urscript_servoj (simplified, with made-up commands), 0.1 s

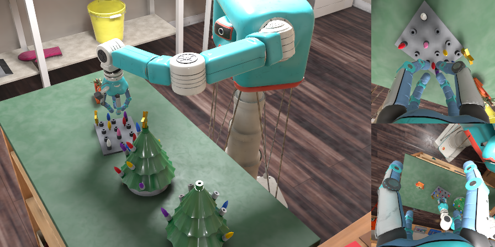R joints 121 49 -59 89 128 -116 -9, 341 -120 489, 0 0 -100, 1 100 0, 126, tips 0 -73 123, 72 0 123, 0 72 123, -72 0 123. L joints 81 43 -77 80 -90 83 61, 531 180 108, 0 -1 -100, 99 14 0, 20, tips 0 17 123, 17 0 123, 0 -17 123, -17 0 123. Torso joints 488. Base. Camera 534 1375 970, -15 -77 -62, -98 18 1
right: servoj([2.1083, 0.8549, -1.0371, 1.5496, 2.2313, -2.0182, -0.1563])
right: rq_move(0)
right: set_thumb([0.000, -0.073, 0.123])
right: set_index([0.072, 0.000, 0.123])
right: set_middle([0.000, 0.072, 0.123])
right: set_ring([-0.072, 0.000, 0.123])
left: servoj([1.4167, 0.7493, -1.3377, 1.4020, -1.5665, 1.4491, 1.0709])
left: rq_move(214)
left: set_thumb([0.000, 0.017, 0.123])
left: set_index([0.017, 0.000, 0.123])
left: set_middle([0.000, -0.017, 0.123])
left: set_ring([-0.017, 0.000, 0.123])
set_torso([0.488])
set_base([0.000, 0.000, 0.0000])

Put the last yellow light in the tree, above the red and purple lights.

right: servoj([2.1089, 0.8541, -1.0369, 1.5496, 2.2323, -2.0179, -0.1551])
left: servoj([1.4103, 0.6315, -1.3565, 1.2047, -1.5863, 1.4257, 0.9873])
left: rq_move(215)
set_base([0.000, 0.000, 0.0002])
